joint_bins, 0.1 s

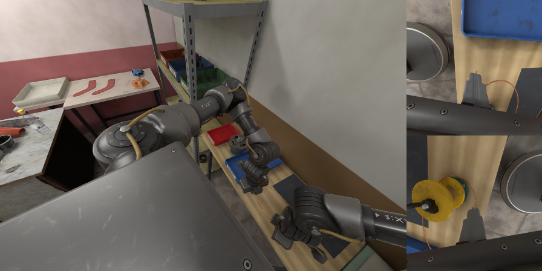R joints 92 -9 -124 113 -64 -21 103, 389 -18 906, 21 -1 -98, -94 -29 -20, 0. L joints 83 23 -119 117 -56 -29 69, 425 142 881, 16 -12 -98, 93 -31 20, 0. Torso joints 836. Base. Camera 95 67 1532, 38 57 -73, 83 -55 0

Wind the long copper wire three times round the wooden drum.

124 127 131 126 122 126 123 0 127 136 129 125 133 133 119 1 130 128 128 128
